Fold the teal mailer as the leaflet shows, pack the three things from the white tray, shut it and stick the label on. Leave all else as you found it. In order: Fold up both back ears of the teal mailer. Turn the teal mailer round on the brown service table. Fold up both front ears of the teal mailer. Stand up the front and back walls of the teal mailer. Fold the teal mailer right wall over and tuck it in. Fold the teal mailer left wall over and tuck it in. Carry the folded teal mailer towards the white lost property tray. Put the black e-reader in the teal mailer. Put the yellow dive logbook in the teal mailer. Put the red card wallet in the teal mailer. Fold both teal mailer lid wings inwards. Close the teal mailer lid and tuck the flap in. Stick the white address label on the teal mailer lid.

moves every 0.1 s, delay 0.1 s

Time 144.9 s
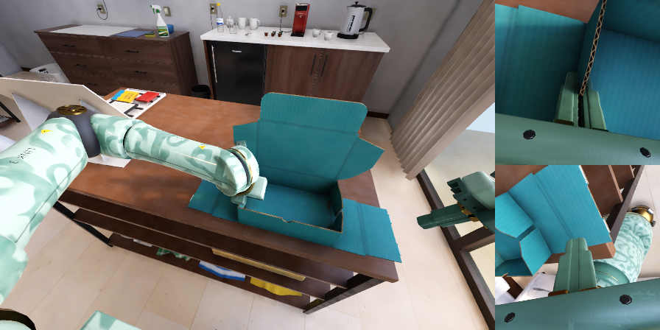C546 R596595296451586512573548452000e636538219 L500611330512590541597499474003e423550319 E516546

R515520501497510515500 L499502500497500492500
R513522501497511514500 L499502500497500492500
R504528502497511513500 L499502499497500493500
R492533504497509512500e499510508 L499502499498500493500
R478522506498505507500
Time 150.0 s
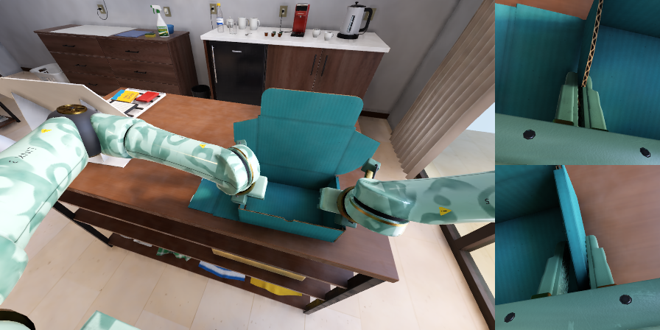C546 R558607318511584553597503475019e611524268 L500610330510591541597501475003e425549319 E516546

hold
hold
hold
hold
hold
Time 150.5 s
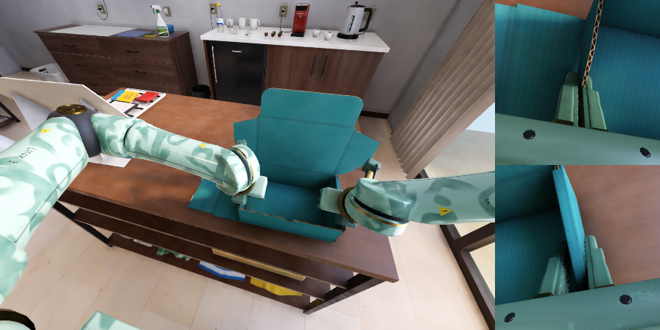C546 R558607318511584553597503475017e611524268 L500610330510591541597501475003e425549319 E516546

hold
hold
hold
hold
hold
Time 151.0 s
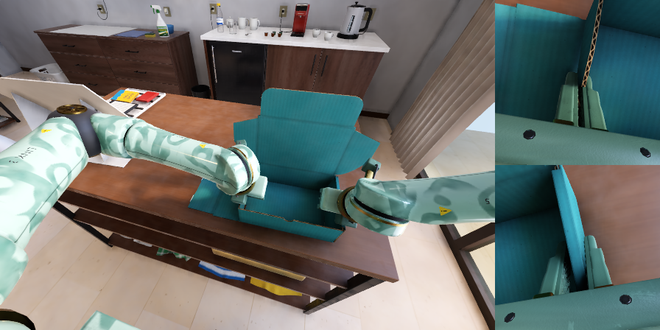C546 R558607318511584553597503475016e611524268 L500610330510591541597501475003e425549319 E516546

hold
hold
hold
hold
hold
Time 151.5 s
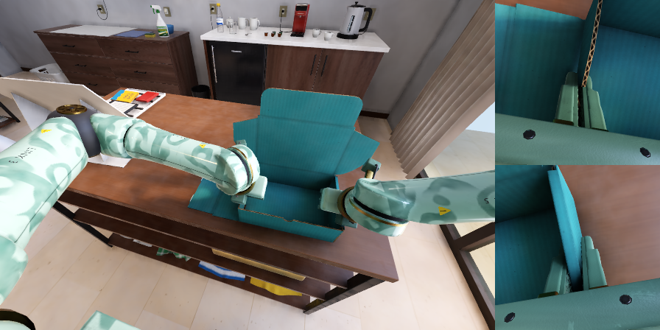C546 R559607318513584552597501475009e610524268 L500610330510591541597501475003e424549319 E516546

hold
R500504500499501499505
R499504501498501497519
R499504501498501496500
R499500500499501496500
